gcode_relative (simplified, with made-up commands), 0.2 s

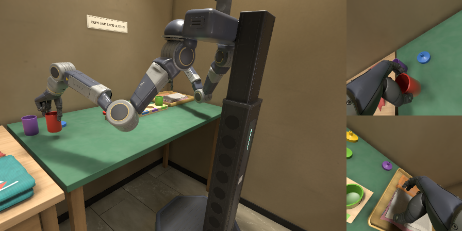R 568 -299 138, 0 0 -100, 100 0 0, 76, tips 15 1 124, 24 92 126, 6 92 125, -10 41 66, -22 39 60. L 507 512 101, 0 1 -100, -97 -25 0, 49, tips 15 -14 124, 23 -78 125, 6 -79 125, -10 -41 56, -22 -41 52. Base. Camera -380 798 417, 59 -74 -33, -77 -64 7

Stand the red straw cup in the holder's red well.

T1 G91 G1 X0.0 Y0.0 Z0.0 A0.0 B0.0 C0.0 S76.2
T2 G91 G1 X0.8 Y-25.8 Z8.9 A-0.2 B0.0 C-1.2 S34.0
